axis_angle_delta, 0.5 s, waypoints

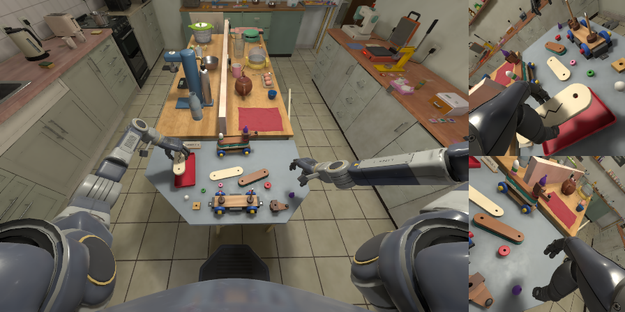R 441 -284 163, -1 0 -100, 97 23 -1, 70, tips 15 5 125, 24 89 126, 7 89 125, -10 40 66, -21 39 59. L 566 282 129, 0 0 -100, -15 99 0, 49, tips 16 -15 124, 24 -79 125, 6 -79 125, -11 -43 56, -22 -42 50. Base. Head 0 54. Camera 107 0 789, 58 0 -82, 0 -100 0

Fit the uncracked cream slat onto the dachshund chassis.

right position: 0.1 0.0 -5.8; rotation: 0.95 0.29 0.06 0.1; gripper: 7.0; thumb: 0.0 0.0 0.0; index: 0.0 0.0 0.0; middle: 0.0 0.0 0.0; ring: 0.0 0.0 -0.1; little: 0.0 0.0 0.0
left position: 0.1 0.0 -5.8; rotation: 0.08 0.32 -0.95 0.4; gripper: 3.5; thumb: 0.2 -2.9 -0.6; index: -0.1 1.5 -0.3; middle: -0.1 1.6 -0.4; ring: 0.0 0.1 0.0; little: 0.0 0.0 0.0
base: 0.0 0.0 0.0
head: -0.1 -0.1
